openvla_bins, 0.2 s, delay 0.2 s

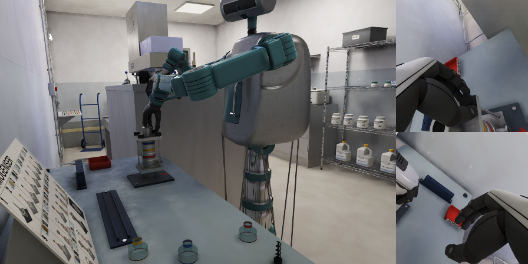R -195 -171 1276, 3 98 17, -96 8 -27, 38, tips 14 20 124, 24 73 125, 7 73 125. L -196 -9 1142, 4 98 17, 74 9 -66, 20, tips 18 -30 124, 23 -65 124, 5 -65 125. Base. Camera 393, -3 -98 -18

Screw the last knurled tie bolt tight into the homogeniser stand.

128 128 128 128 128 128 101 128 128 128 128 128 128 128 128 128 128 128 128 126 39 112 61 125 132 129 129 125 129 129 130 129 128 128 128
